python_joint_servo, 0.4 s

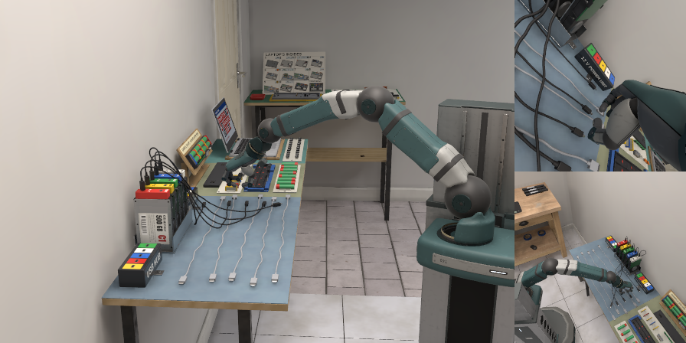R joints 93 43 71 26 -24, 28 -721 65, -25 -8 -97, 28 -96 1, 7, tips 17 31 106, 18 63 108, 6 43 74. Torso joints 494. Base. Camera 1588 312 681, -81 -50 -29, -52 85 -2
arm.servo_j([1.616, 0.756, 1.234, 0.450, -0.418])
arm.gripper.move(0.007)
arm.move_thumb(0.017, 0.031, 0.106)
arm.move_index(0.018, 0.063, 0.108)
arm.move_middle(0.006, 0.043, 0.074)
torso.move(0.494)
base.move(0.000, 0.000, 0.000)

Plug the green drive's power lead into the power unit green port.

arm.servo_j([1.632, 0.780, 1.211, 0.463, -0.400])
arm.move_middle(0.006, 0.043, 0.075)
